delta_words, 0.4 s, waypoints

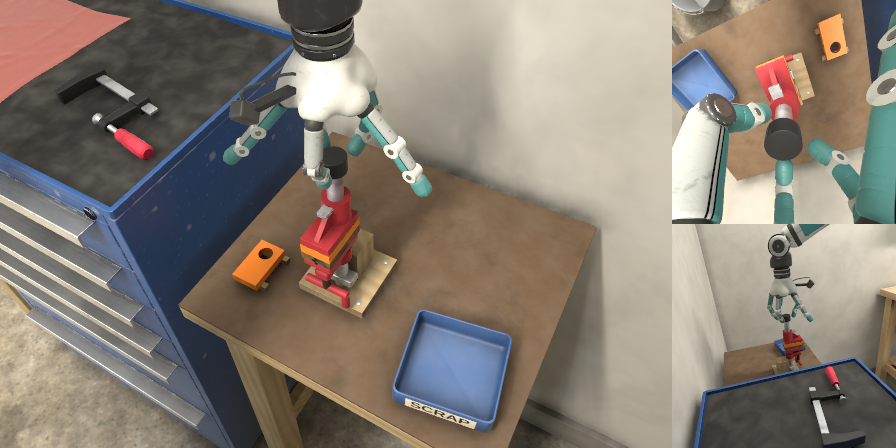R -27 458 490, 0 100 0, 28 0 96, 48, tips 0 -32 147, 111 -36 131, 19 26 146, -19 27 146, -112 -37 129. Base. Camera 1504, -4 76 65, 100 5 0

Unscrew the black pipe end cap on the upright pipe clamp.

R right 0 cw 48 open 1i502499498m500500500r500500500l500500500 B500500500
